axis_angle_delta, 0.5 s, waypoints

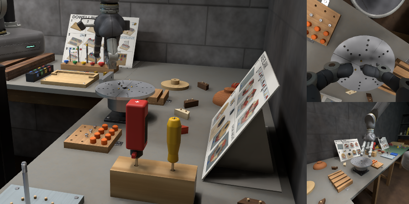R 425 216 198, -3 3 -100, -79 61 4, 15, tips 0 -20 158, 30 124 157, 0 18 160, -30 124 157. Camera 1241 -630 478, -57 76 -33, 80 61 3

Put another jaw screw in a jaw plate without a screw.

position: 6.0 -15.8 -1.2; rotation: 0.09 0.14 -0.99 7.2; gripper: 1.6; thumb: 0.0 0.0 0.0; index: 0.0 0.0 0.0; middle: 0.0 0.0 0.0; ring: 0.0 0.0 0.1
